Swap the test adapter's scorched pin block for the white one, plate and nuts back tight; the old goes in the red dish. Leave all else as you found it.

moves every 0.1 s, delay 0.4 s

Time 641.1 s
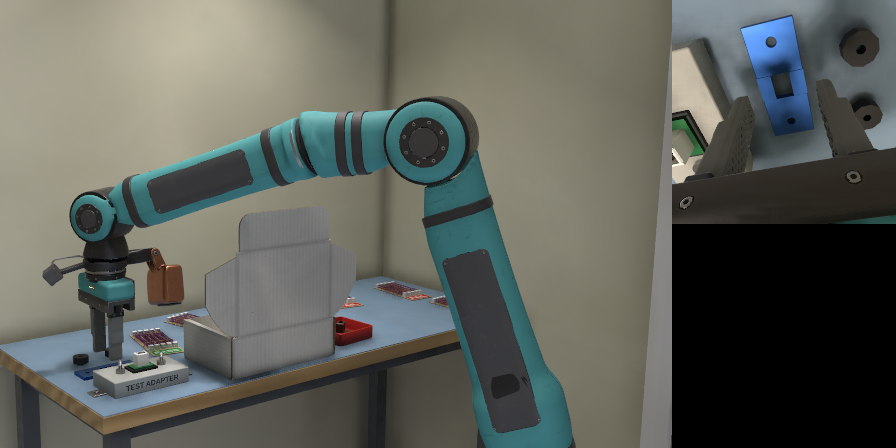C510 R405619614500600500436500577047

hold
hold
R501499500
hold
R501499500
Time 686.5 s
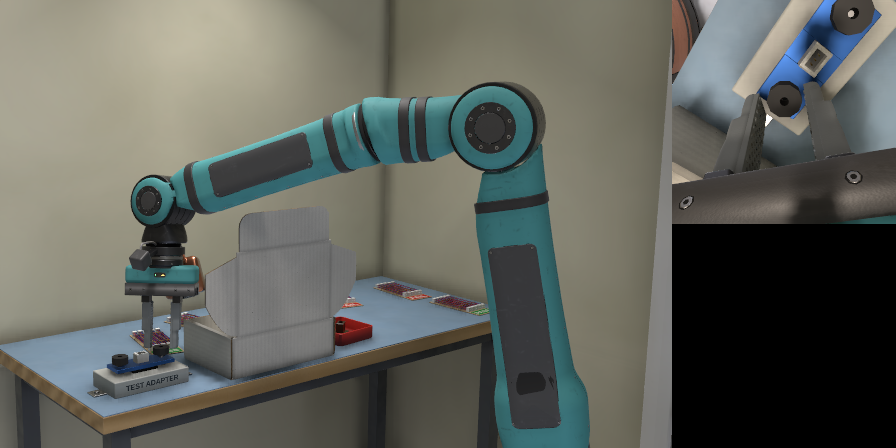C510 R429612605503599483402500482030

R501499500500432500500
R501499500500431500500
R501499500500431500500
R501498501500431500500
R501499500500432500500
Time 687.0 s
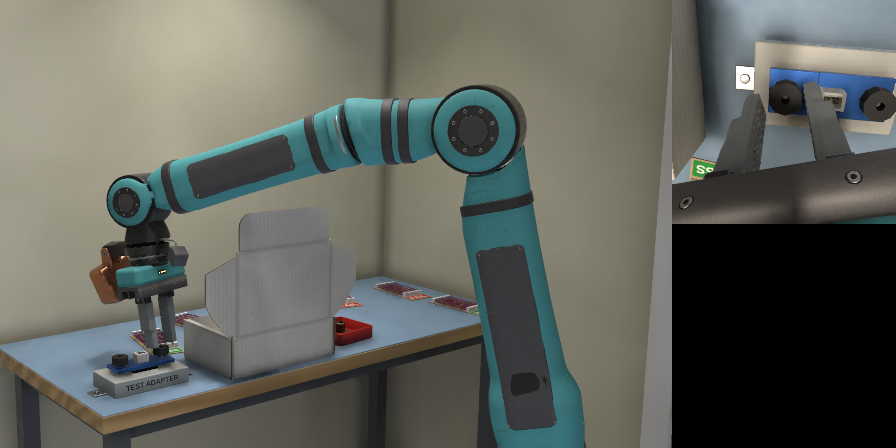C510 R429612605516599494464500407030

R500499501500432500500
R500500500500433500500
R500504500500438500500
R501507500500446500500
R501507500500465500500
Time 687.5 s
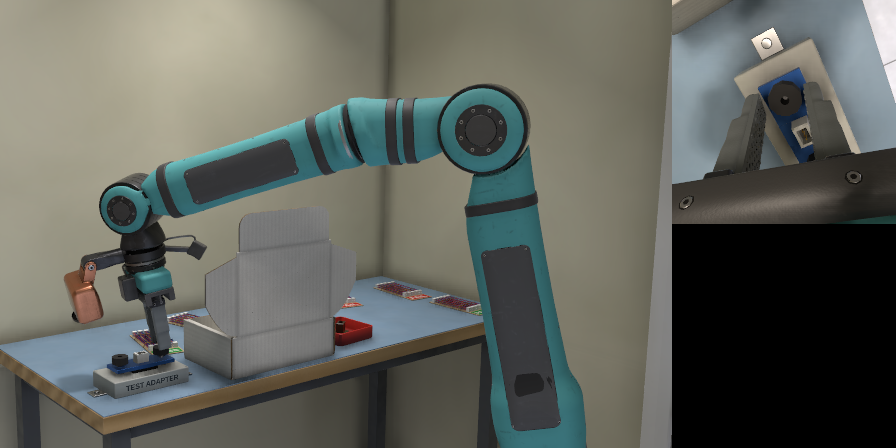C510 R429612605514599511561500421030

R500503500500482500470
hold
hold
hold
R501499500500505500500
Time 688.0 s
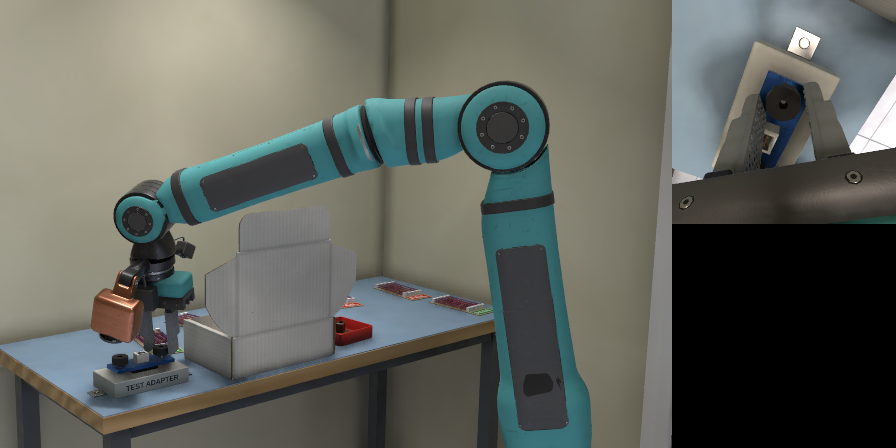C510 R429614605504598517598500479024

R501499500500524500500
R501499500500546500500
R502499500500563500500
R501499499500569500500
R501499499500570501500
R501499499500570500500
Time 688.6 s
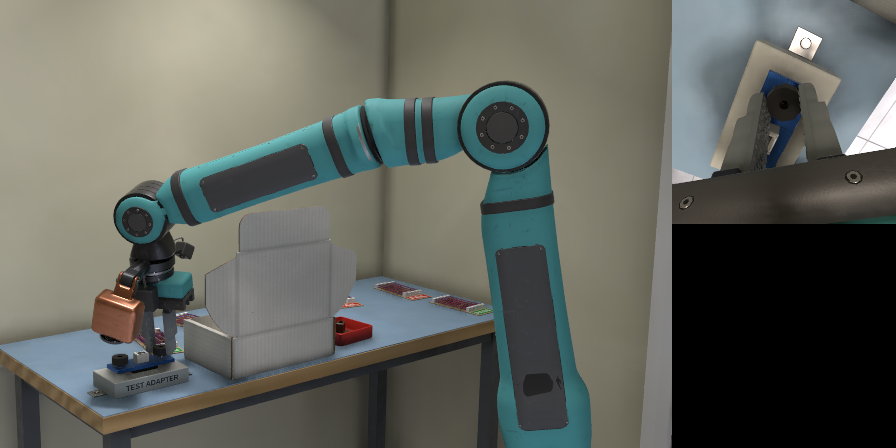C510 R429614605506598516594500466023

R501499499500570500500
R501499499501570500500
R501499499501570500500
R501499499501570500500
R500499499501570500500
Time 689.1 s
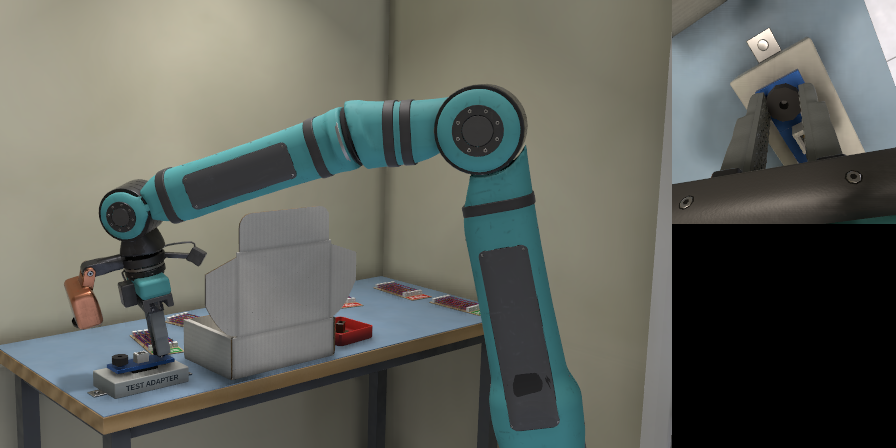C510 R429614605517598503521499402023

R500499499501570500500
R500499499501570500500
R500499500500568500500
R500499500500558500500
R500499500500545500500
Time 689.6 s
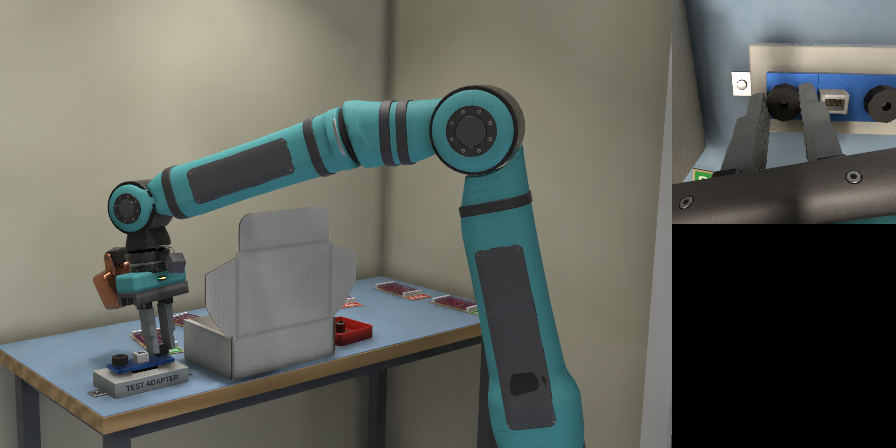C510 R429614605511598487425500433023

R501499500500527500500
hold
hold
hold
hold
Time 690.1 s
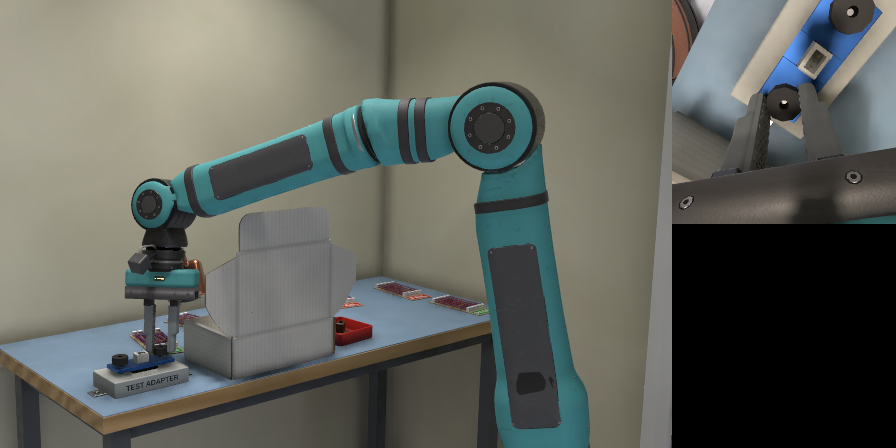C510 R429614605497598483401500515023

R501498500500500500510
R501498500500500500507
hold
hold
R500496499500488500500
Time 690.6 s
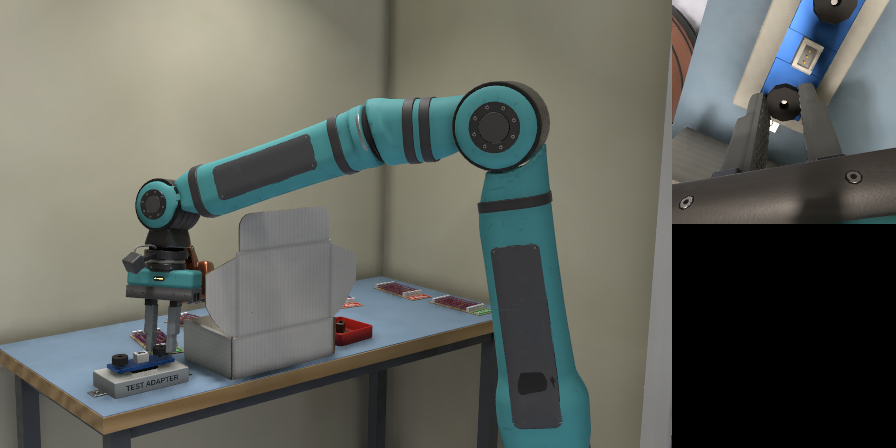C510 R429614605496598483402500521033

R501492499500468500500
R501490499500448500500
R501493500500437500500
R501496500500433500500
R501498500500431500500
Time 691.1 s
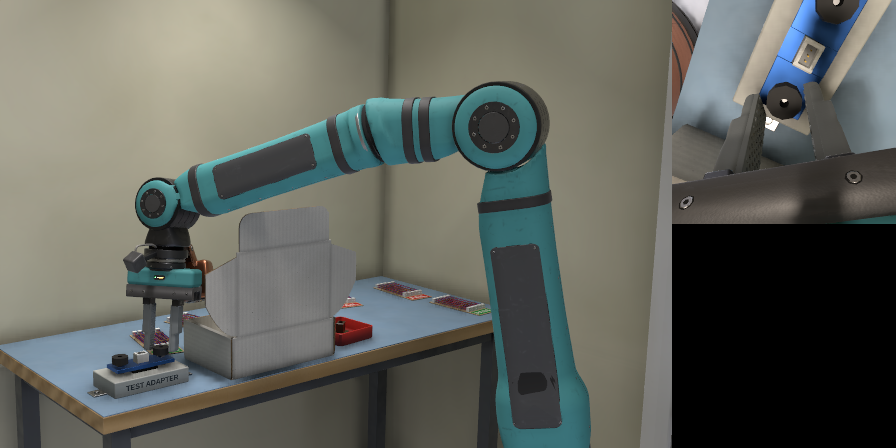C510 R429613605498598483400500508030

R502499499500431500500
R502499500500431500500
R502499500500431500500
R501499500500431500500
R501499500500432500500
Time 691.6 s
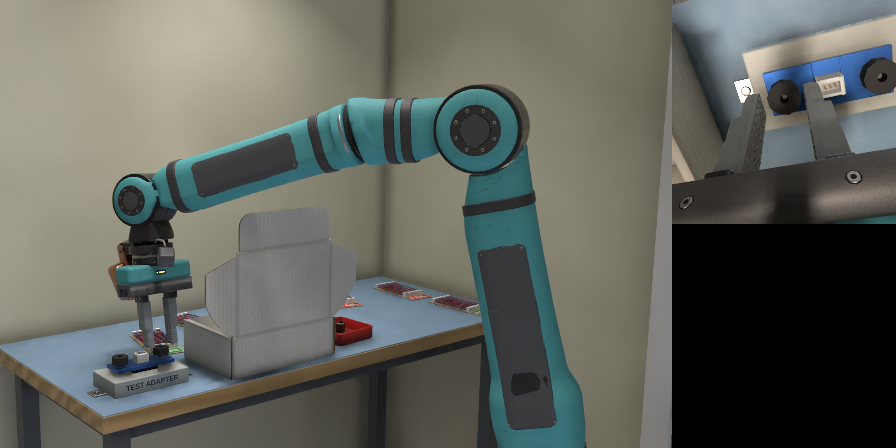C510 R429612605513598489438500422030

R501499500500432500500
R501498501500432500500
R500499501500431500500
R500502500500434500500
R500506500500441500500
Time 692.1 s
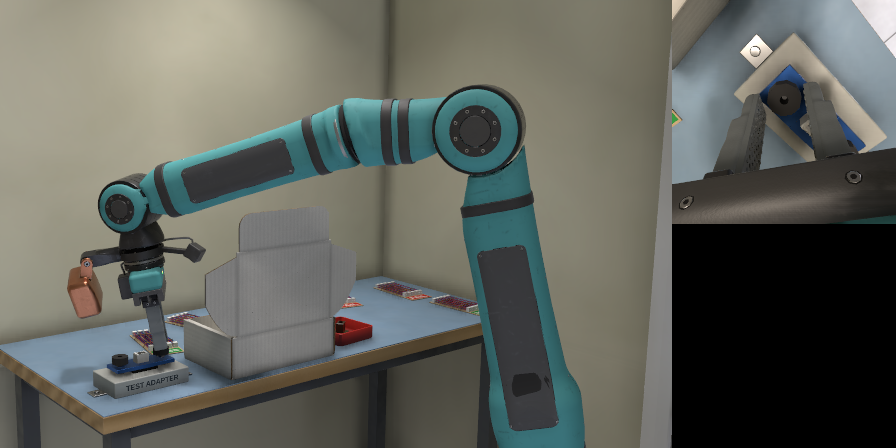C510 R429612605516598506535500406030

R500507500500456500500
R500505500500475500500
R500502500500490500470
hold
hold
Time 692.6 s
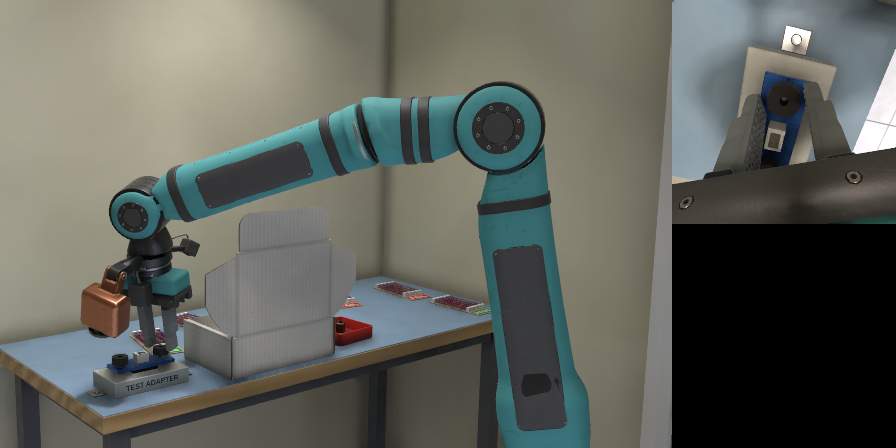C510 R429613605505598517596500471030

hold
R501499500500513500500
R501499500500535500500
R501499500500556501500
R501499499500567501500
R501499499500570501500
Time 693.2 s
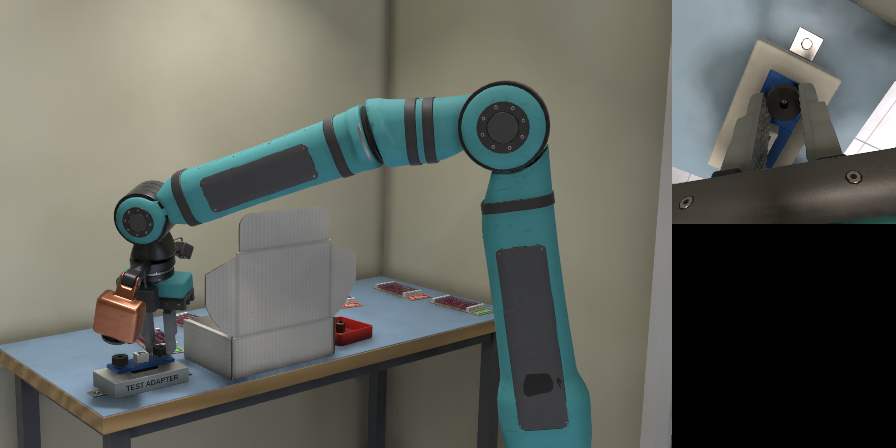C510 R429614605504598517598500480023

R501499499500570501500
R501499499500570501500
R501499499500570500500
R501499499500570500500
R501499499501570500500
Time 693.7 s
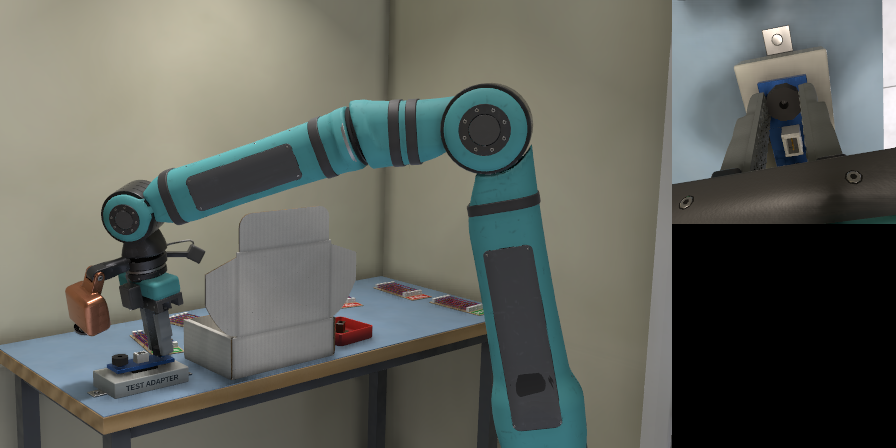C510 R429614605514598510559500419023

R500499499501570500500
R500499499500570500500
R500499499500570500500
R500499499500570500500
R500499499500564500500
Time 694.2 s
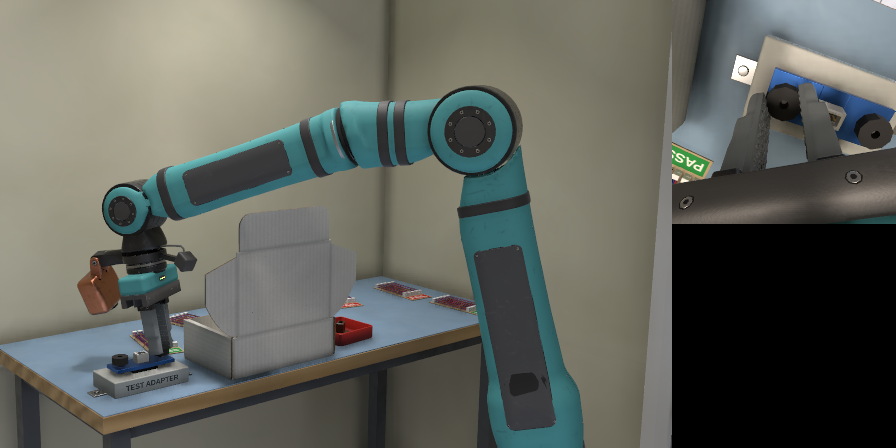C510 R429614605515598491450500413023

R500499499500553500500
R500499499500536500500
R500499499500519500500
hold
hold
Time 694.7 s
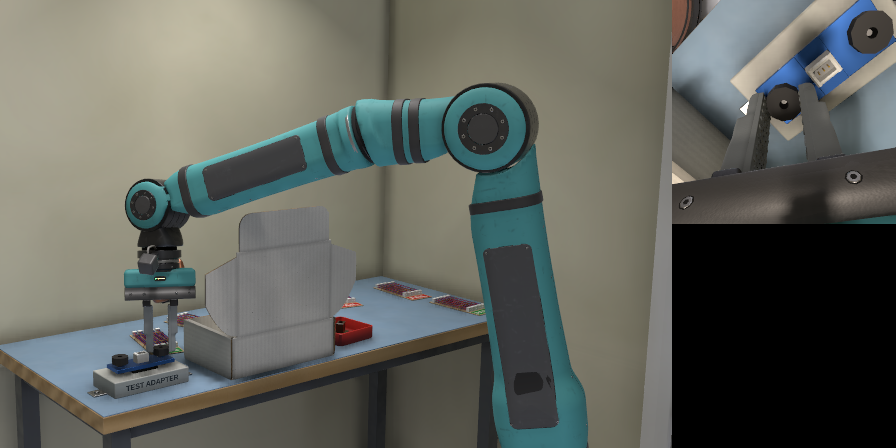C510 R429614605502598483401500489023

hold
R500499499500500500510
R500499499500499500507
hold
R501499500
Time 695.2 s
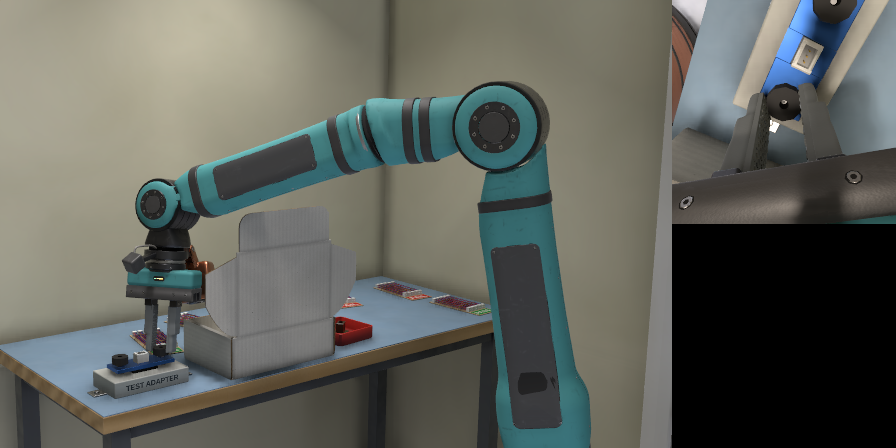C510 R429614605496598483402500521023

R501497500500496500500
R502493500500479500500
R501490500500458500500
R501491500500441500500
R501495500500434500500
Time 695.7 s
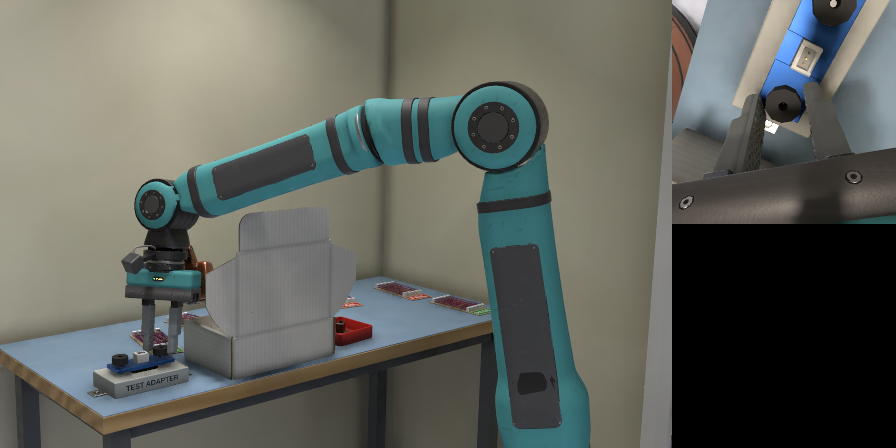C510 R429614604496598483402500520030

R502497499500432500500
R502499499500432500500
R502499500500431500500
R501499501500431500500
R502498500500431500500
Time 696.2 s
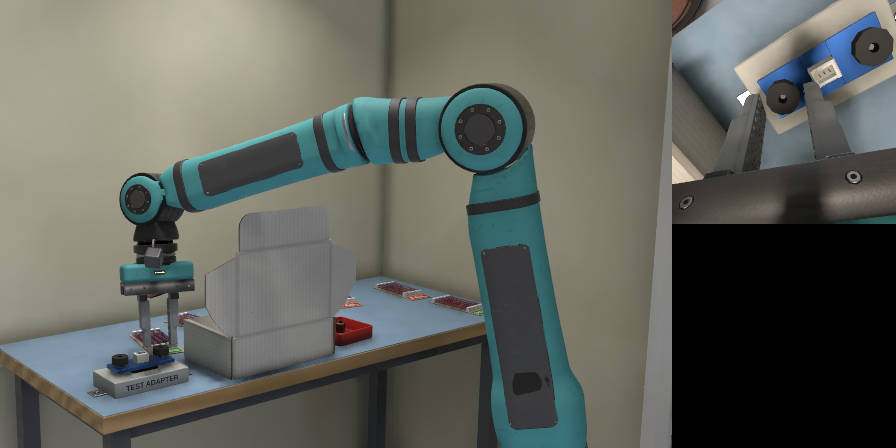C510 R429612605509598485417500445030

R501498500500432500500
R501499500500432500500
R500499501500432500500
R500499501500432500500
R500499501500433500500
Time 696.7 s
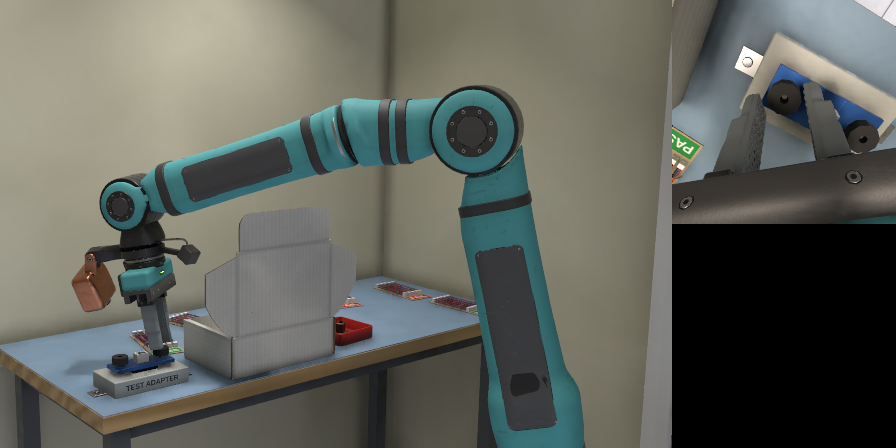C510 R429612605517598501504500400030

R501504500500438500500
R501507500500446500500
R501507500500465500500
R500504500500483500470
hold
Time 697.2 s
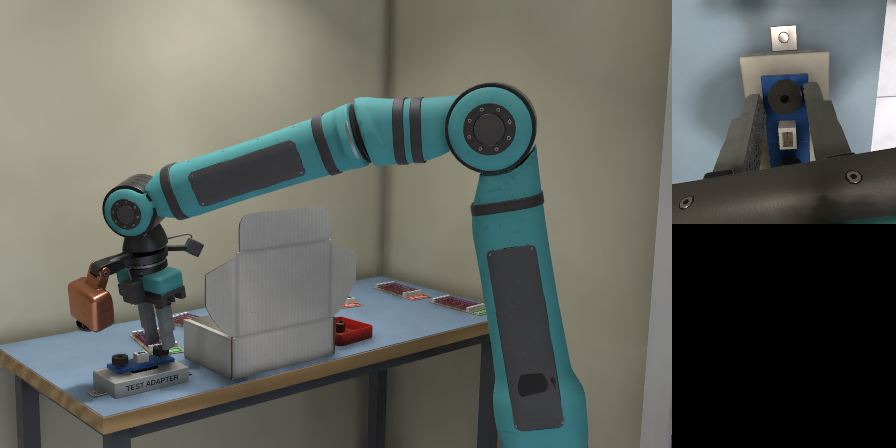C510 R429612605509598515587500450030

hold
hold
hold
hold
hold
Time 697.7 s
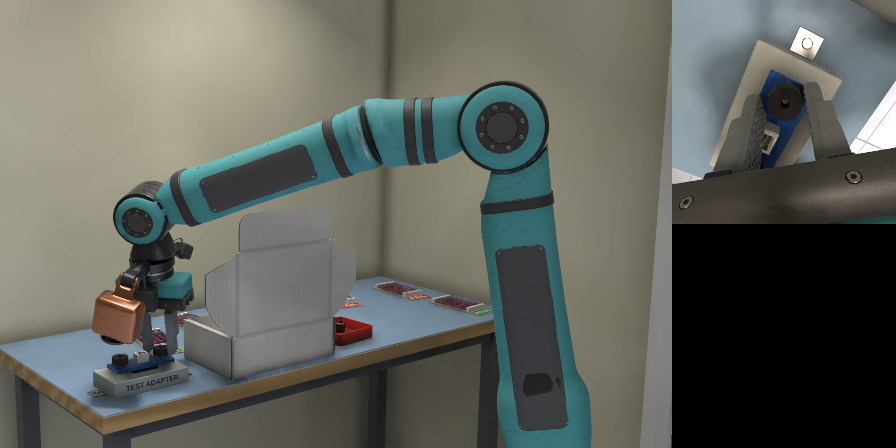C510 R429614605504598517598500479030

hold
R500499500500503501500
R501499500500523501500
R501499500500545501500
R501499499500563501500
R501499499500569501500
R501499499500570501500
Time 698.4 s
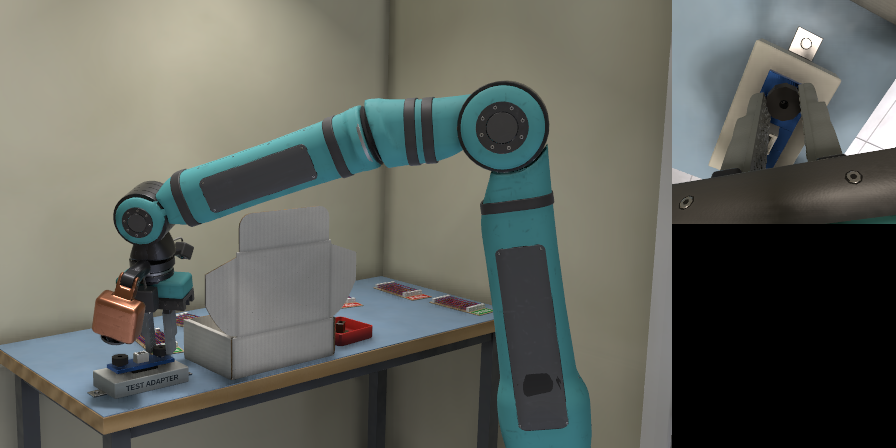C510 R429614605504598517597500477023

R501499499500570501500
R501499499501570501500
R501499499501570500500
R500499499501570500500
R500499499501570500500
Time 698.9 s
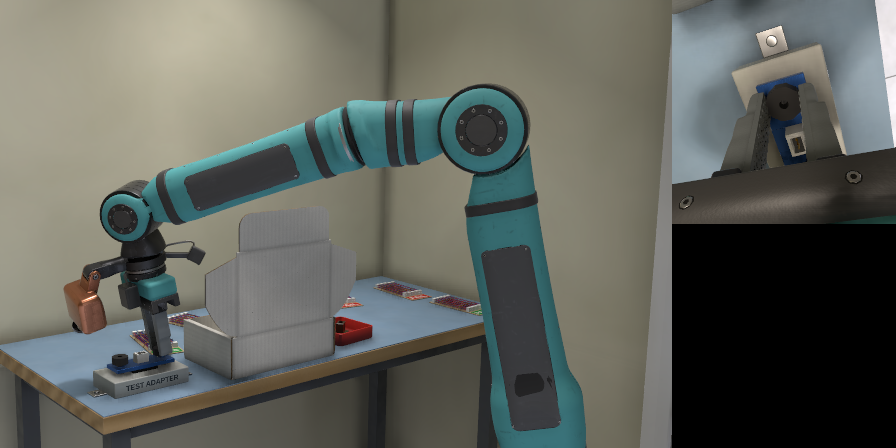C510 R429614605516598508549500413023

R500499499501570500500
R500499499501570500500
R500499499501569500500
R500499499500567500500
R500499499500558500500
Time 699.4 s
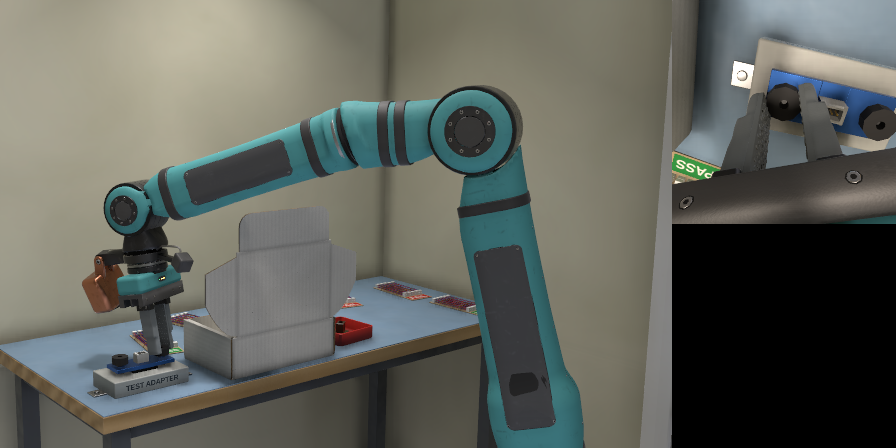C510 R429614605514598489441500420023

R500499499500545500500
R500499499500527500500
hold
hold
hold
